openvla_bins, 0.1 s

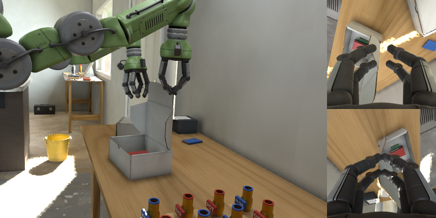R 27 -61 851, -7 96 28, -100 -6 -6, 0, tips 18 -6 147, 18 7 147, -18 6 147, -18 -7 147. L -103 -58 1109, 9 100 4, 59 -8 80, 20, tips 19 18 147, 18 -18 146, -18 -17 146, -18 18 147. Base. Camera 372, 6 -98 -17

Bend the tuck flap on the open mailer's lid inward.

126 120 137 126 111 125 0 128 128 128 128 128 128 128 128 128 128 128 128 129 128 133 127 149 130 41 128 128 128 128 128 128 128 127 128 128 128 128 128 128 128
